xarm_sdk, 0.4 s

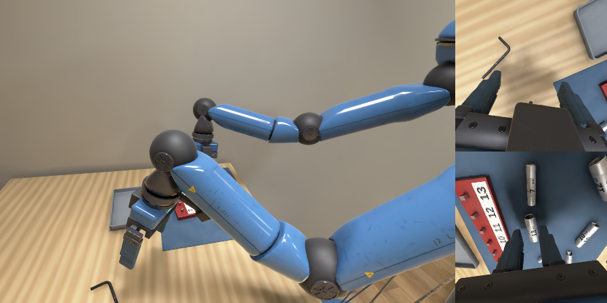R 691 -15 39, -6 22 -97, -63 -76 -13, 28. L 637 314 79, 29 5 -96, 9 -100 -3, 94. Camera 363 607 470, 32 -85 -42, -92 -39 8
right.set_servo_cartesian([690.9, -15.4, 39.4, -172.3, 10.7, -38.3])
right.set_gripper_position(252)
left.set_servo_cartesian([636.6, 313.7, 79.2, -178.5, -17.1, 4.9])
left.set_gripper_position(850)

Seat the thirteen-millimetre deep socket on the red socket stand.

right.set_servo_cartesian([690.5, -15.6, 20.0, -172.2, 14.7, -37.5])
left.set_servo_cartesian([636.7, 313.6, 78.8, -178.5, -17.1, 4.9])
